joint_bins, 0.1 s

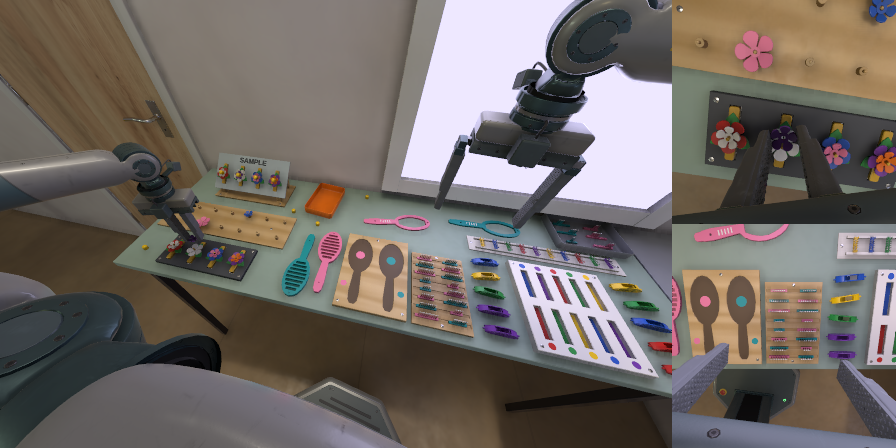R joints 116 31 -96 112 -66 89 -101, 510 -108 296, 0 0 -100, 0 -100 0, 128. L joints 68 98 -81 115 87 -77 44, 375 599 59, 1 0 -100, 44 -90 0, 30. Torso joints 676. Base. Camera 127 31 592, 63 25 -74, 36 -93 0

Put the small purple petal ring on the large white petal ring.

128 128 128 128 128 128 128 255 128 128 128 128 128 128 128 56 128 128 128 128
